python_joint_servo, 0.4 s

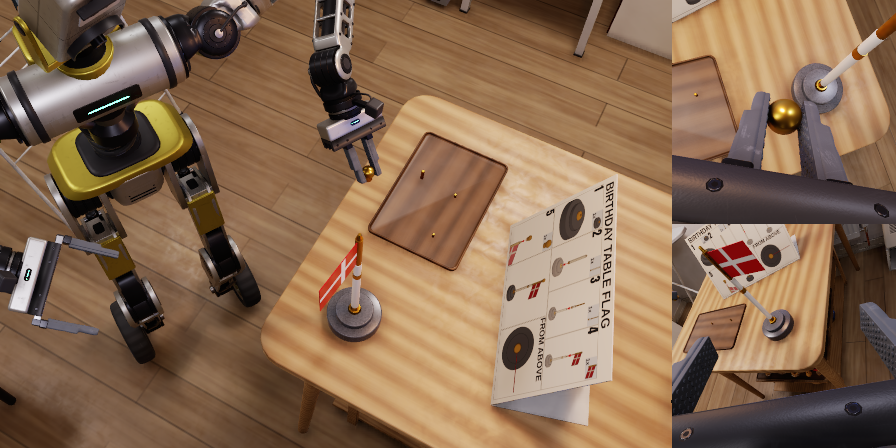R joints 29 74 -17 136 -87 43 15, 400 -147 408, 52 75 -40, 70 -65 -30, 110. L joints 38 112 -45 140 -114 45 53, 373 364 313, 64 1 -77, 2 -100 0, 23. Torso joints 461. Camera 982 -79 1434, -42 26 -87, 51 86 1
right.servo_j([0.506, 1.285, -0.290, 2.376, -1.516, 0.753, 0.267])
right.gripper.move(0.110)
left.servo_j([0.670, 1.952, -0.790, 2.449, -1.997, 0.777, 0.921])
left.gripper.move(0.023)
torso.move(0.461)

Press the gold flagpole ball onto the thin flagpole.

right.servo_j([0.498, 1.288, -0.289, 2.376, -1.516, 0.747, 0.262])
left.servo_j([0.721, 1.440, -0.427, 2.375, -1.982, 1.418, 0.923])
left.gripper.move(0.000)
torso.move(0.463)
